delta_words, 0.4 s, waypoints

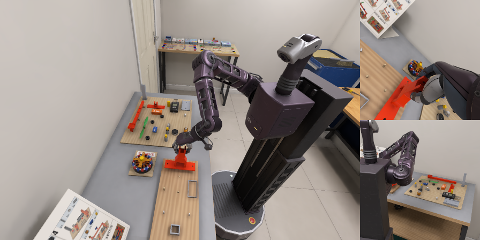R 34 602 463, -5 100 2, -100 -5 6, 26, tips 13 19 105, 19 58 105, 5 58 105, -8 36 47, -18 35 43. Base. Camera 1614, 3 66 75, 100 -4 0

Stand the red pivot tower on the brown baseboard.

R left 2 down 4 tipright 2 close 14t502517496i500490498m500491497r500499500l500500500 B500500500
